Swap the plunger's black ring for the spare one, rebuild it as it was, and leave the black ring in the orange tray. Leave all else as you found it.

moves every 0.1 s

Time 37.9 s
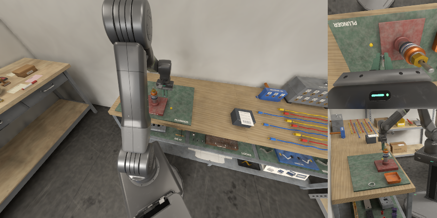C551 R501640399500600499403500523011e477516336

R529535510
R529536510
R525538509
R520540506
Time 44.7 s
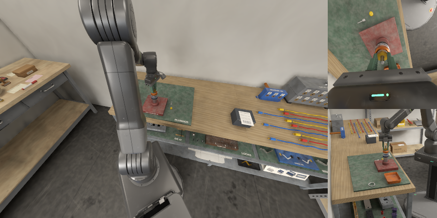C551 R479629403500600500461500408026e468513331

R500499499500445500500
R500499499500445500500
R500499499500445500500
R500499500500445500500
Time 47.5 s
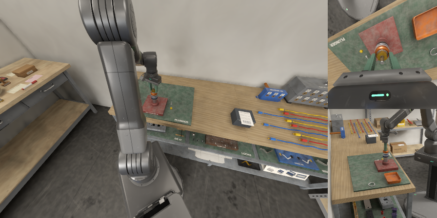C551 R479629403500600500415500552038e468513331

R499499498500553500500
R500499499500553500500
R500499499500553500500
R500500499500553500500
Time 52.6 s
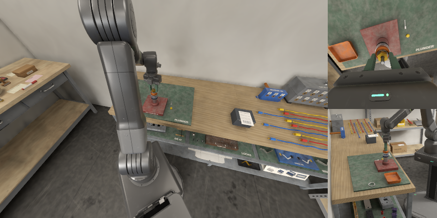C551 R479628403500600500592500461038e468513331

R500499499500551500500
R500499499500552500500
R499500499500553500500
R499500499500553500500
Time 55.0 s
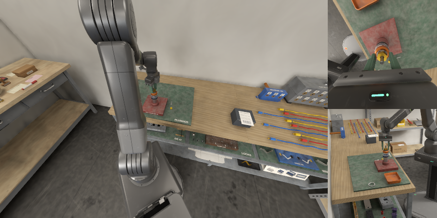C551 R479628403500600500556500583038e468513331

R500499498500531500500
R500499499500511500500
hold
R499500499500500500475
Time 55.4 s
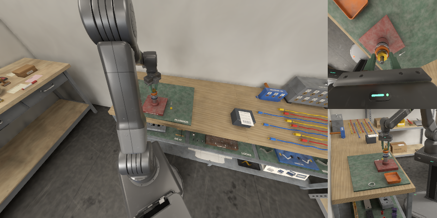C551 R479628403500600500570500571038e468513331

hold
hold
hold
hold
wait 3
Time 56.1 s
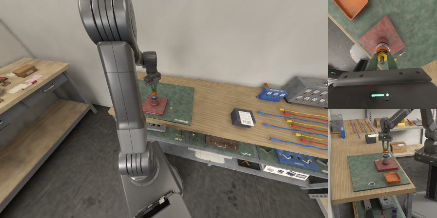C551 R479628403500600500571500571026e468513331

R500499499500476500500
R500499499500453500500
R500499499500446500500
R500499499500446500500
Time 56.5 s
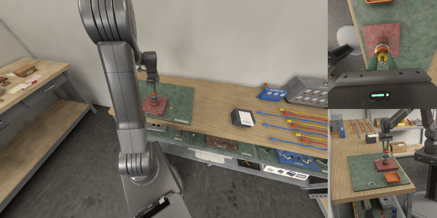C551 R479628403500600500512500599026e468513331

R500499499500445500500
R500499499500445500500
R500499500500445500500
R500499500500445500500
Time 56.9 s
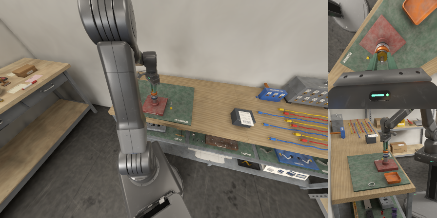C551 R479628403500600500435501576026e468513331

R500499500500445500500
R500499500500445500500
R500499500500445500500
R500499500500446500500
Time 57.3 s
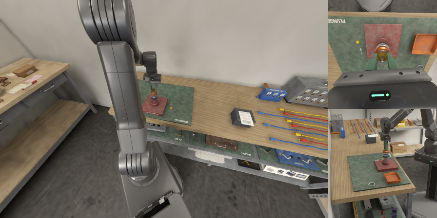C551 R479628403500600500400500502026e468513331

R500499500500446500500
R499499500500445500500
R499499500500445500500
R499499500500445500500
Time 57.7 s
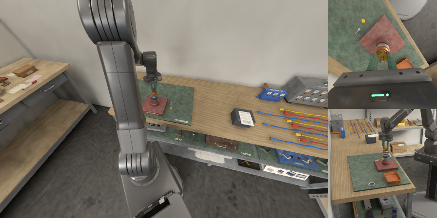C551 R479628403500600500431500428026e468512331

R499499500500445500500
R499499500500445500500
R499499500500445500500
R499499500500445500500
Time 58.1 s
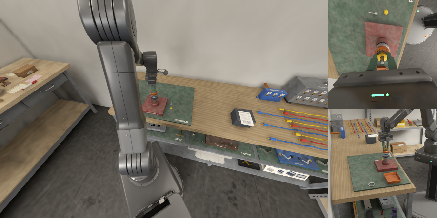C551 R479628403500600500497500400026e468512330

R498499499500445500500
R498499499500446500500
R498499499500446500500
R499499499500449500512
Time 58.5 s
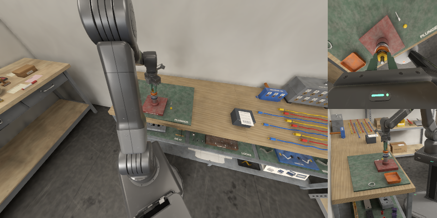C551 R479628403500600500572500430026e468512330

R499499499500468500500
R499499499500489500500
hold
hold
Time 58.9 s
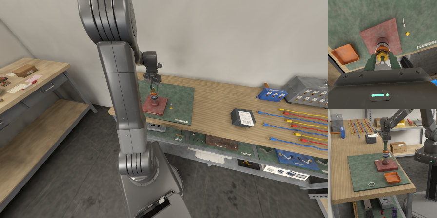C551 R479628403500600500588500453038e468513330

hold
R500499498500504500500
R500499498500522500500
R500499499500542500500
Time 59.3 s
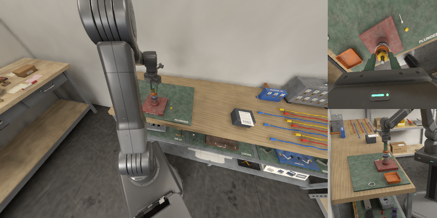C551 R479628403500600500581500441038e468512330

R500500499500551500500
R500500499500553500500
R499499499500553500500
R499499499500553500500
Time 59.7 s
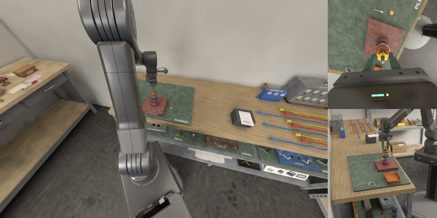C551 R479628403500600500515500401038e468513330

R500499498500553500500
R500499498500553500500
R500499499500552500500
R500499499500552500500
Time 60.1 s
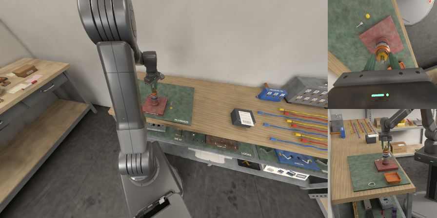C551 R479628403500600500439500421038e468512330

R500500499500553500500
R500500499500553500500
R499499499500553500500
R499499499500553500500
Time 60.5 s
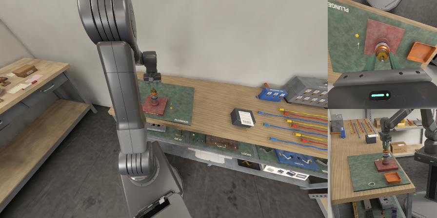C551 R479628403500600500400500499038e468513330

R500499498500553500500
R500499498500553500500
R500499499500553500500
R500499499500553500500
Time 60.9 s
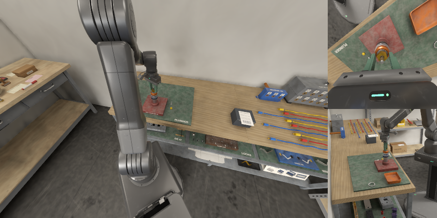C551 R479628403500600500430501572038e468513331

R500500499500553500500
R500500499501552500500
R499499499501552500500
R499499499500553500500
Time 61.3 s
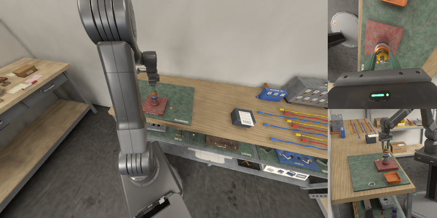C551 R479628403500600500503500600038e468513330

R500499499500553500500
R500499499500553500500
R500499498500553500500
R500500499500549500500
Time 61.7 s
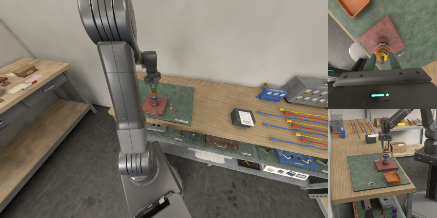C551 R479628403500600499574500568038e468513331

R500499499500530500500
R499499499500511500500
hold
R500500499501499500475
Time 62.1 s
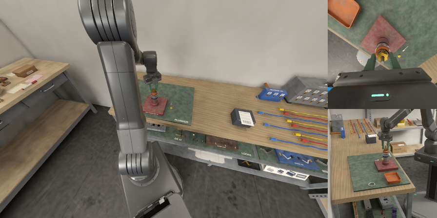C551 R479628403500600500585501553038e468513331

hold
R500499498500500500500
hold
hold
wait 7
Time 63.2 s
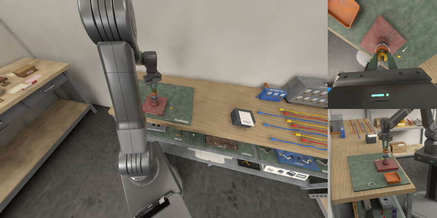C551 R479628403500600500585500553026e468513330

R500499499500477500500
R500499499500454500500
R500499499500446500500
R500499499500445500500
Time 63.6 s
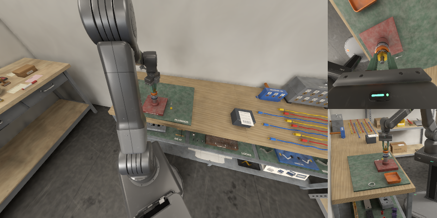C551 R479628403500600500544500590026e468513331

R500499499500445500500
R500499499500445500500
R500499499500445500500
R500499499500445500500
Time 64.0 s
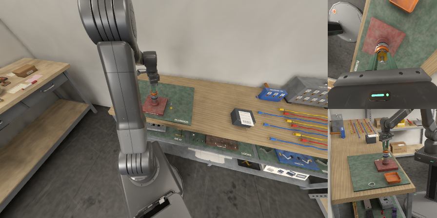C551 R479628403500600500463500593026e468513331

R500499500500445500500
R500499500500445500500
R500499500500446500500
R500499500500446500500
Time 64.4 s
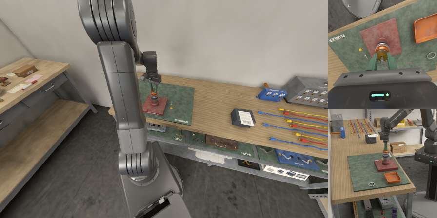C551 R479628403500600500406500535026e468513331

R500499500500445500500
R500499500500445500500
R499499500500445500500
R499499500500445500500
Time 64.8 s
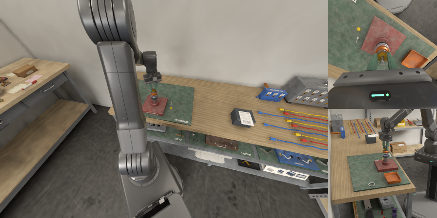C551 R479628403501600500411500454026e468512331

R499499500500445501500
R499499500500445500500
R499499500500445500500
R499499500500445500500
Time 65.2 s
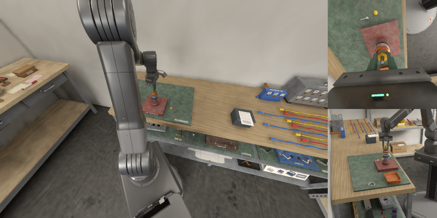C551 R479628403500600500474500403026e468512330

R499499499500445500500
R499499499500446500500
R499499499500446500500
R499499499500445500500
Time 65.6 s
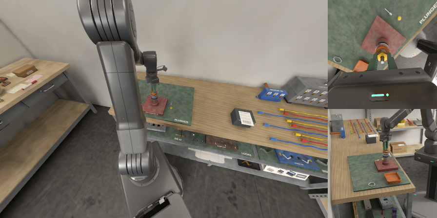C551 R479628403500600500554500416026e468512330

R499499499500445500500
R499499499500449500512
R499499499500468500500
hold
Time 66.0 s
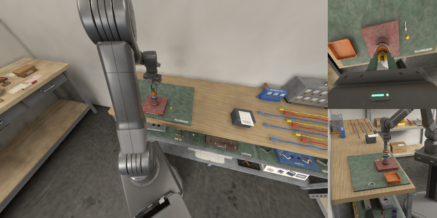C551 R479628403500600500595500469026e468512330

hold
R499499499500500500500
hold
R500499499500504500500
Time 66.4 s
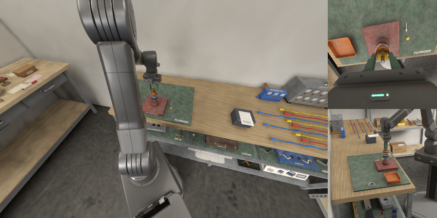C551 R479628403500600500596500471038e468512330

R500499499500522500500
R500499499500542500500
R500499498500551500500
R500499498500553500500
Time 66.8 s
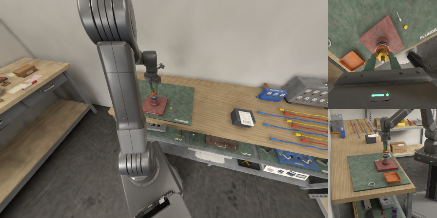C551 R479628403500600500568500426038e468512330

R500500499500553500500
R500500499500553500500
R500499499500553500500
R500499499500553500500
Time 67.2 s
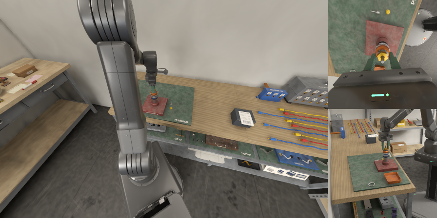C551 R479628403500600500503500400038e468512330

R500499499500553500500
R499499499500553500500
R499499499500553500500
R500499499500552500500
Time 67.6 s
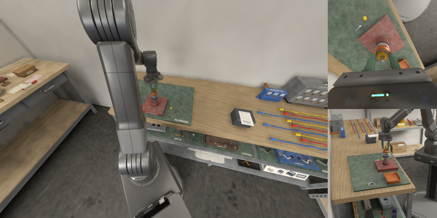C551 R479628403500600500423500436038e468512330

R500500498500552500500
R500500498500553500500
R500499499500553500500
R500499499500553500500
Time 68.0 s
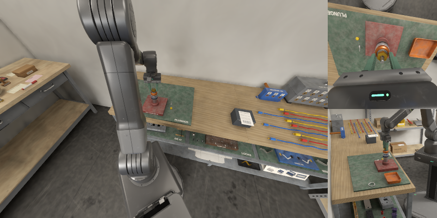C551 R479628403500600500401500510038e468512330

R500499499500553500500
R499499499500553500500
R499499499500553500500
R500500499500553500500
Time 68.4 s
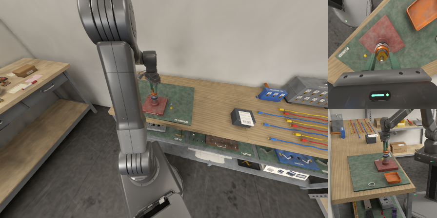C551 R479628403500600500439501579038e468512330

R500500499500553500500
R500499499501553500500
R500499498501552500500
R500499498500552500500
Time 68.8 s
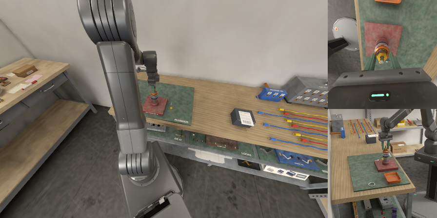C551 R479628403500600500505500600038e468512330

R500499499500553500500
R499499499500550500500
R499499499500531500500
hold
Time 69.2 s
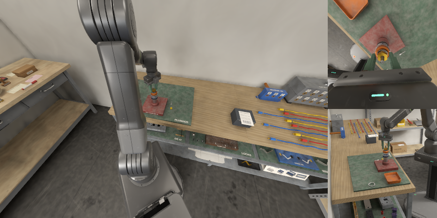C551 R479628403500600500571500571038e468512330

hold
R500500499500500500475
hold
hold
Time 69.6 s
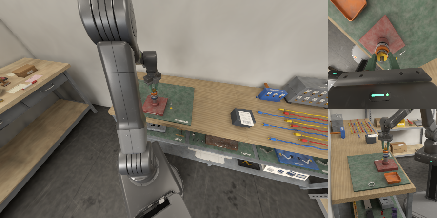C551 R479628403500600499573501568026e468513331

hold
hold
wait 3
R500499499501477500500
R500499499501453500500
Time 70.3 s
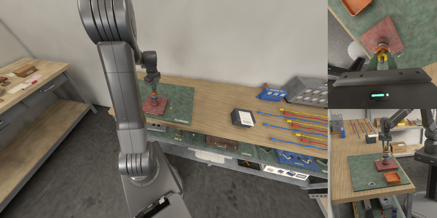C551 R479628403500600500555500584026e468513330

R500499499500445500500
R500499499500446500500
R500499499501446500500
R500499499500445500500
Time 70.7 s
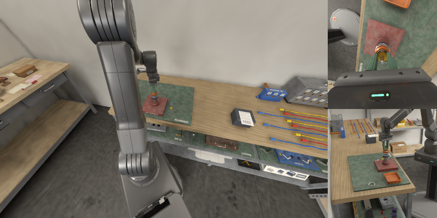C551 R479628403500600500475501597026e468512330

R500499499500445500500
R500499500500445500500
R500499500500445500500
R500499500500445501500
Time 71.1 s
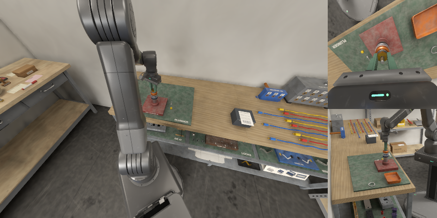C551 R479628403500600500412501547026e468512330

R500499500500445501500
R500499500500445500500
R500499500500445500500
R499499500500445501500
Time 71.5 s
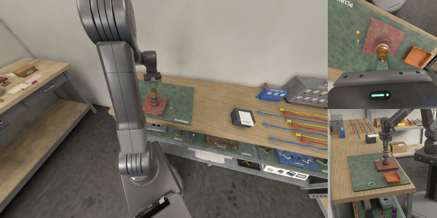C551 R479628403500600500406500466026e468512330

R499499500500446500500
R499499500500446500500
R499499500500445500500
R499499500500445500500
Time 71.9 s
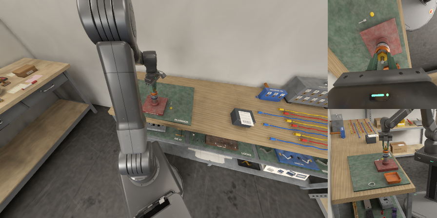C551 R479627403500600500462500407026e468512330

R499499500500445500500
R499499500500445500500
R499499499500445500500
R499499499500445500500
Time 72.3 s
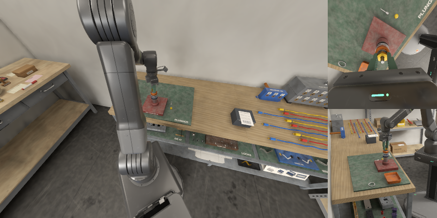C551 R479627403500600500543500410026e468512330

R499499499500445500500
R499499499500449500512
R499499499500469500500
R499499499500489500500
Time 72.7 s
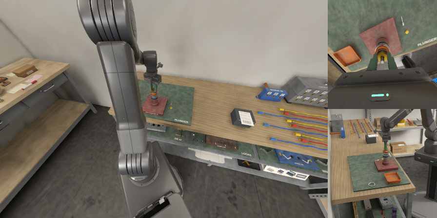C551 R479627403500600500586500449032e468512330

hold
R499499498500504500500
R500499498500523500500
R500499499500542500500
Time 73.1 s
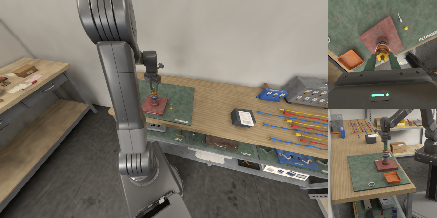C551 R479627403500600500572500431038e468512330

R500499499500551500500
R500500499500553500500
R500499499500553500500
R500499499500553500500
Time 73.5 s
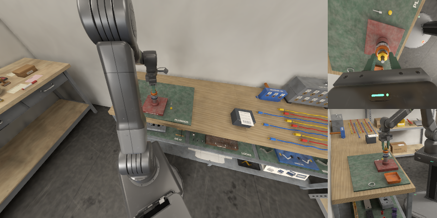C551 R479627403500600500501500400038e468512330

R500499499500553500500
R499500499500553500500
R499500499500553500500
R500499498500553500500
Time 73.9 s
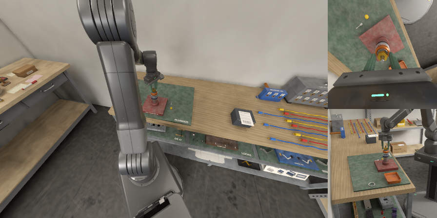C551 R479627403500600500428500430038e468512330

R500499498500553500500
R500499499500552500500
R500499499500552500500
R500499499500553500500
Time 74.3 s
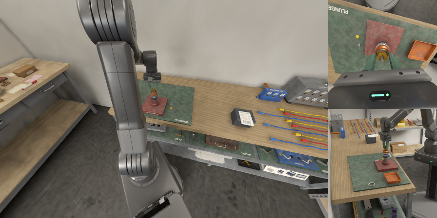C551 R479627403500600500400500493038e468512330

R500499499500553500500
R499500499500553500500
R499500499500553500500
R500499499500553500500
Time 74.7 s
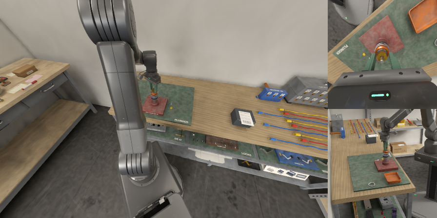C551 R479627403500600500433501574038e468512330

R500499498500553500500
R500499498500553500500
R500499499501553500500
R500499499501553500500
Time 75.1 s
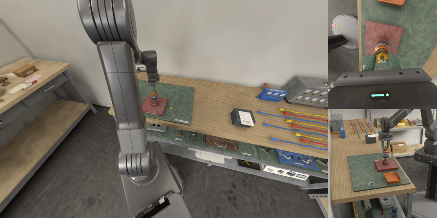C551 R479627403500600500508500600038e468512330

R499499499500552500500
R499499499500552500500
R500500499500553500500
R500500499500549500500
